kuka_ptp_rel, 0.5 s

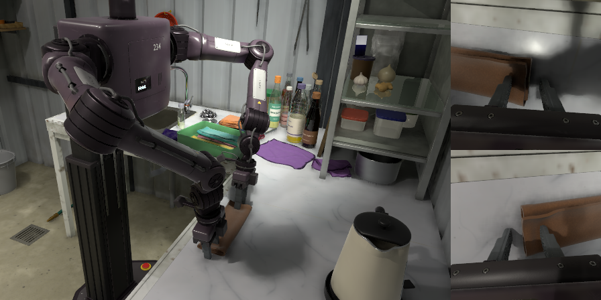R joints 84 36 -123 101 -44 -5 -33, 409 -110 19, -1 21 -98, -7 97 21, 44. L joints 84 42 -125 107 -42 -10 -26, 389 135 19, 2 -21 -98, -8 97 -21, 44. Torso joints 779. Camera 753 -802 676, -38 83 -42, 90 44 5

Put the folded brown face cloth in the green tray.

R: PTP_REL {A1 -0.02, A2 -0.13, A3 0.12, A4 -0.39, A5 -0.09, A6 0.65, A7 -0.09}
R: GRIP(40.8)
L: PTP_REL {A1 0.01, A2 -0.04, A3 0.04, A4 0.09, A5 -0.05, A6 -0.08, A7 0.12}
L: GRIP(40.9)
